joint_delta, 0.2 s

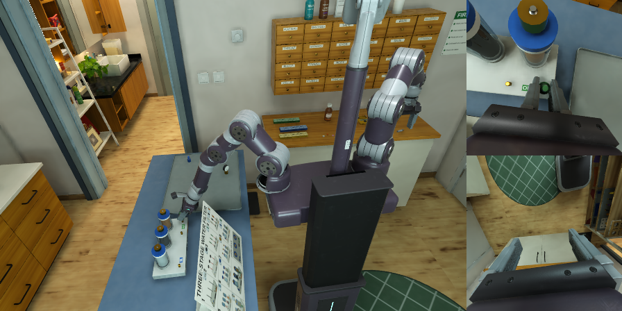R joints 48 0 35 93 1 53 -48, 298 -420 427, 0 0 -100, 0 100 0, 94. L joints 60 40 86 30 -112 16 -43, 241 634 74, 2 53 -85, 100 -4 -1, 21. Torso joints 942. Base. Camera -720 404 1111, 81 -5 -59, -10 -99 -6

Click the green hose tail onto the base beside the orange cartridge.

L501514505483493500506479 B500500500
